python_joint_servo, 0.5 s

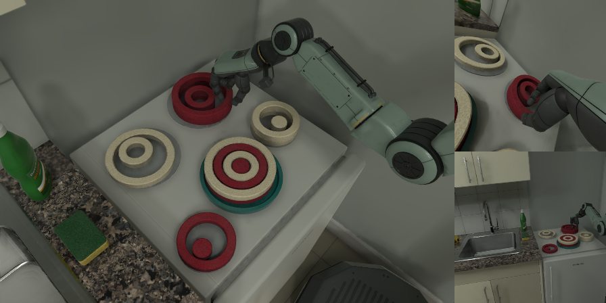R joints 12 24 82 16 -69 -23, 731 -71 931, 4 2 -100, 98 18 5, 11, tips 20 35 148, 21 77 149, 8 52 88, -13 48 78. Torso joints 740. Base. Camera 358 485 1614, 32 -49 -81, -81 -59 3
arm.servo_j([0.217, 0.411, 1.440, 0.273, -1.213, -0.402])
arm.gripper.move(0.011)
arm.move_thumb(0.020, 0.035, 0.148)
arm.move_index(0.021, 0.077, 0.149)
arm.move_middle(0.008, 0.052, 0.088)
arm.move_ring(-0.013, 0.048, 0.078)
torso.move(0.740)
base.move(0.000, 0.000, 0.000)

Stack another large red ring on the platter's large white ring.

arm.servo_j([0.228, 0.436, 1.382, 0.276, -1.176, -0.421])
arm.gripper.move(0.013)
arm.move_thumb(0.020, 0.033, 0.148)
arm.move_index(0.021, 0.079, 0.150)
arm.move_middle(0.008, 0.052, 0.089)
arm.move_ring(-0.013, 0.048, 0.080)
